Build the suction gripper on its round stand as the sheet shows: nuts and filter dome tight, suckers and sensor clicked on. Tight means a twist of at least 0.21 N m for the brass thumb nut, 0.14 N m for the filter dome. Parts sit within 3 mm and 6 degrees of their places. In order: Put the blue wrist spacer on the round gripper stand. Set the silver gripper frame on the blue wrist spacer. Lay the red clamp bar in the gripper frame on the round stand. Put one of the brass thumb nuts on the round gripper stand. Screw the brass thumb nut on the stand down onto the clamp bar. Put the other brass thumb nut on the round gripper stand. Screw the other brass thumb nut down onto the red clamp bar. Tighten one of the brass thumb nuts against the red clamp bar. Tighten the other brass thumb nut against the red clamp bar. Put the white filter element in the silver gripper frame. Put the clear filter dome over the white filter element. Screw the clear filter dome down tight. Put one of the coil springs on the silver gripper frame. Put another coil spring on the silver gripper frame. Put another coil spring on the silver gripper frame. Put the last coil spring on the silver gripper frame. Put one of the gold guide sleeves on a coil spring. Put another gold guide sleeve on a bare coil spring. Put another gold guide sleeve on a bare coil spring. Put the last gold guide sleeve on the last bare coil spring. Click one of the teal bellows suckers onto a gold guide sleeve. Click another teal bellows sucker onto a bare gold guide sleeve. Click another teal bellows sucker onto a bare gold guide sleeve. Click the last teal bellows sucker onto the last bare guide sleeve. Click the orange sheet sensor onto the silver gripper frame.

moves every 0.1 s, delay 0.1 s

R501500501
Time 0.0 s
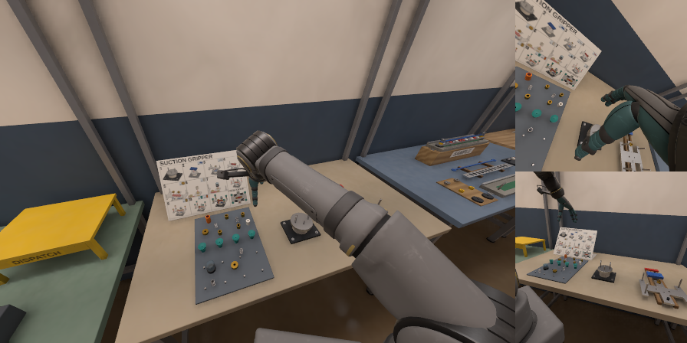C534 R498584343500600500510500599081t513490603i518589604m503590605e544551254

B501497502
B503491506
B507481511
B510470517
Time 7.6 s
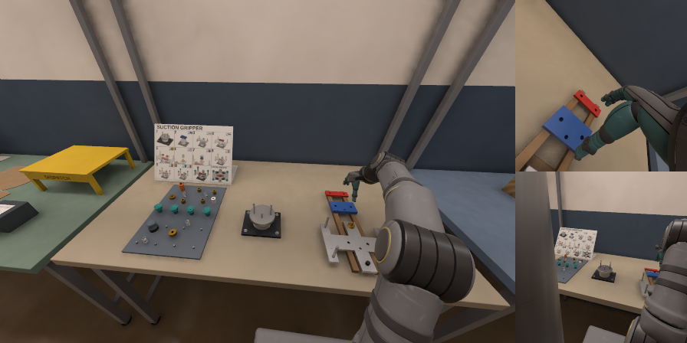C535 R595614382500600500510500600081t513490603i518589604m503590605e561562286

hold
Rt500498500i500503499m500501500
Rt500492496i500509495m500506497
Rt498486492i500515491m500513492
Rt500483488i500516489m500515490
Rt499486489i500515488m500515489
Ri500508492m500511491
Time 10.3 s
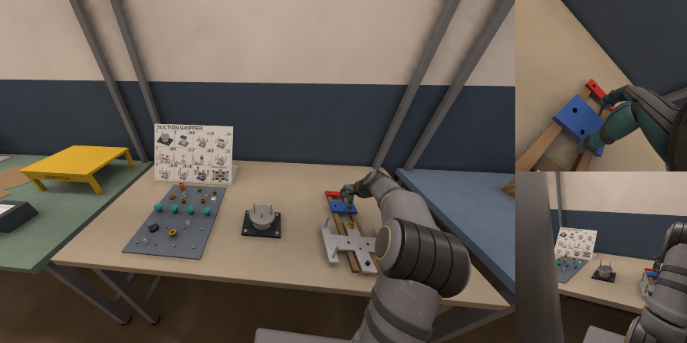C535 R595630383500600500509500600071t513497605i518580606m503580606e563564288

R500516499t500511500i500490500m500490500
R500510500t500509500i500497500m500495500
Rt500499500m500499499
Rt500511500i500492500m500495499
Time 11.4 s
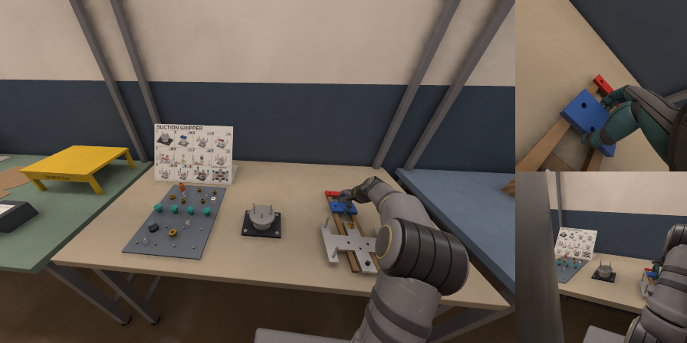C535 R595636382499600499508501600050t513507605i517569605m503569605e564565289

R483471497
R467465494
R451463491t502529495i500482497
R440464489t501527495i500483497m501490498
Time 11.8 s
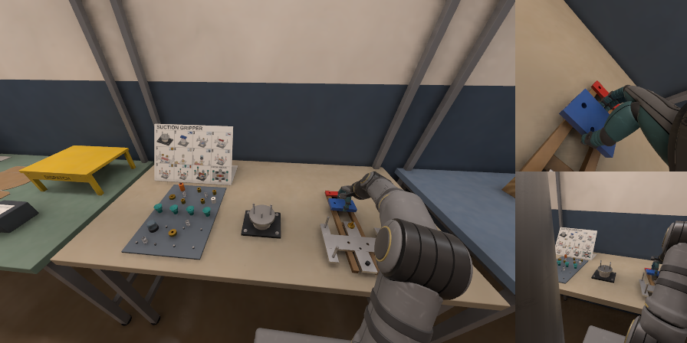C535 R591630381499600499508501600050t513506605i517569605m503569605e561562286

R435467487t501526496
R433470487i500484497
R431472487t501525497m500491499
R431473487i499485498
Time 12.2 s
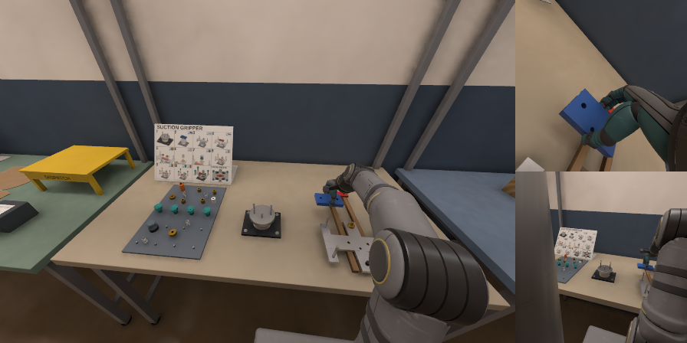C535 R572620378499600500508500600050t513506605i518568605m504569605e553557278

R430475486
R430476486
R429478486t502527496i500484498m500490498
R429480487
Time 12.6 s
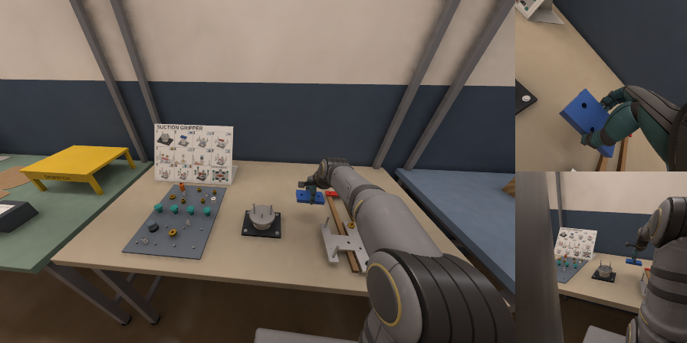C535 R551612374499600500508500600050t513506605i517569605m503569606e547554270

R428482487t502528495i500483497
R428484487
R429488486
R432493487
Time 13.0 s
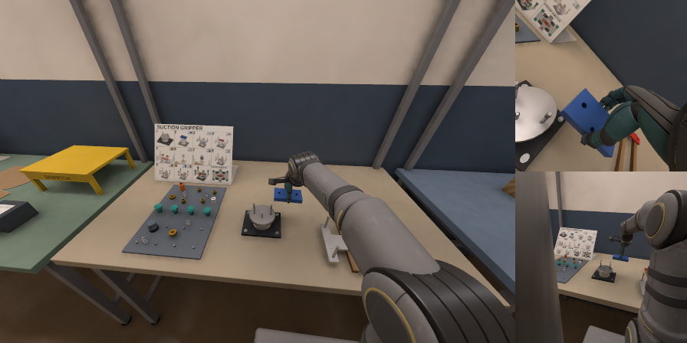C535 R528606369500600499508501600050t513506605i518569605m503569606e545554267

R447503489499500501500t501526496i499484497
R465512493t501525497i499485498m500491498
R483514496t501524497
Rt501523497i500486498
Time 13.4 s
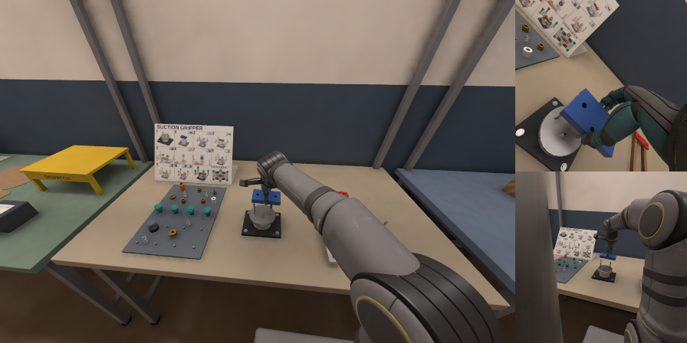C535 R510606366499600499508501600050t513506605i518569605m503569606e542554268

R499504500
Rt501524497
Ri499485498
hold
